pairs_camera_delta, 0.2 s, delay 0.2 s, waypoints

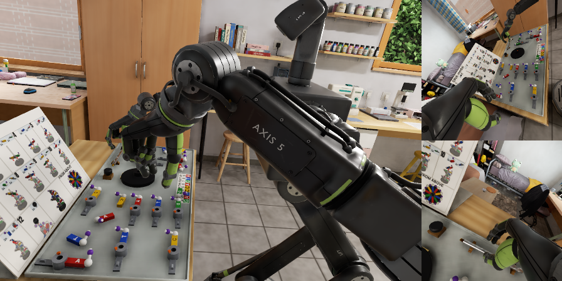R -387 24 1106, -10 98 17, -99 -9 -7, 25, tips 15 27 124, 23 67 125, 6 67 125, -10 40 66, -22 39 60. L -93 59 464, -11 92 37, 73 33 -59, 32, tips 15 -23 124, 24 -70 125, 7 -70 125, -10 -40 66, -22 -39 60. Base. Camera 547, 11 -92 -37

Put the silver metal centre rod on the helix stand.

R: position x=+0 y=+4 z=+2 rotation rx=+0.3 ry=-0.3 rz=+0.1 grip=-1 thumb thumb_x=+0 thumb_y=+0 thumb_z=+0 index index_x=+0 index_y=+0 index_z=+0 middle middle_x=+0 middle_y=+0 middle_z=+0 ring ring_x=+0 ring_y=+0 ring_z=+0 little little_x=+1 little_y=+0 little_z=+0 | L: position x=+1 y=+0 z=+0 rotation rx=-0.1 ry=-0.3 rz=+0.1 thumb thumb_x=+0 thumb_y=+0 thumb_z=+0 index index_x=+0 index_y=+0 index_z=-1 middle middle_x=+0 middle_y=+0 middle_z=+0 little little_x=+1 little_y=+0 little_z=+0 | base forward=+0 left=+0 turn_left=+0.0
